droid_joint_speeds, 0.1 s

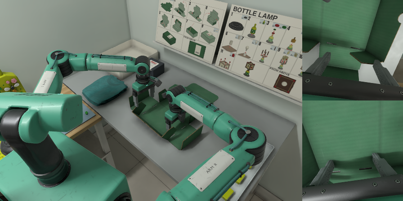R joints 94 21 -101 90 94 -81 -10, 606 -42 15, 0 0 -100, 98 -20 0, 90. L joints 104 33 -104 92 104 -85 -45, 617 155 91, -4 0 -100, -98 21 4, 100. Torso joints 446. Base. Camera -18 -377 837, 58 45 -67, 57 -82 -5

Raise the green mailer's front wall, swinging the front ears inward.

[0.00, 0.00, 0.00, 0.00, 0.00, 0.00, 0.00, 0.18, -0.01, 0.02, 0.01, 0.04, -0.16, 0.12, -0.11, 0.09, -0.001, 0.000, 0.000, 0.00]
